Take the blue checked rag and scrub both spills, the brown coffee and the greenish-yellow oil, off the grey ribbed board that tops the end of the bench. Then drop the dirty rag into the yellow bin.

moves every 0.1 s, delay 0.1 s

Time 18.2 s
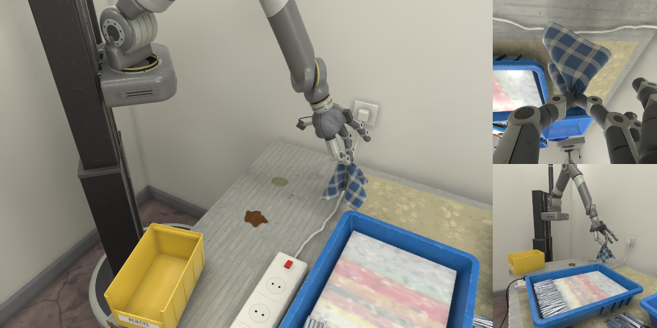C537 R565659469548587488549485586000t500487676i530594676m500507679r470594676e483513473

R449504491501505501500e475494469
R451506492501505501500e477496472
R451509492501505501500e479500474
R451513492501505501500e481504474
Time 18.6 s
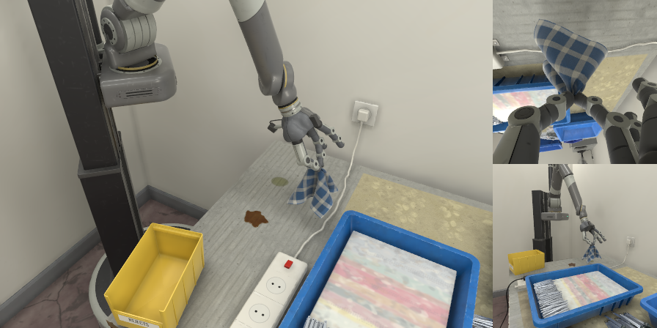C537 R546661466546587485555485582000t500487676i530594676m500507679r470594676e474511463

R452516493500505501500e484509473
R455521495500505501500e488516472
R457527497500505501500e493524470
R461532499500504501500e499533468
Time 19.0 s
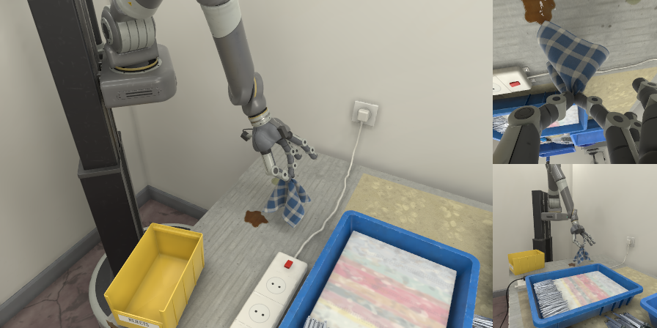C537 R525669463544588482561485578000t500487676i530594676m500507679r470594676e467515451

R465537502500503500500
R470541505500502500500
R476543506500502501500e507553474
R481543505
